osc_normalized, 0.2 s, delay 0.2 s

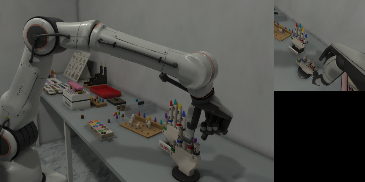R 388 -505 153, 1 14 -99, 96 -26 -3, 35, tips 25 29 168, 21 109 173, 9 62 105, -14 57 94, -31 55 85. Base. Camera -328 -705 508, 82 50 -26, 53 -85 2

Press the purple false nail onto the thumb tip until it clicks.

[0.000, 0.000, 0.000, 0.000, 0.000, 0.000, -0.44, -0.010, -0.003, -0.001, 0.000, 0.032, -0.007, 0.000, 0.000, 0.000, 0.000, 0.000, 0.000, 0.000, 0.000, 0.000, 0.000, 0.000, 0.000]
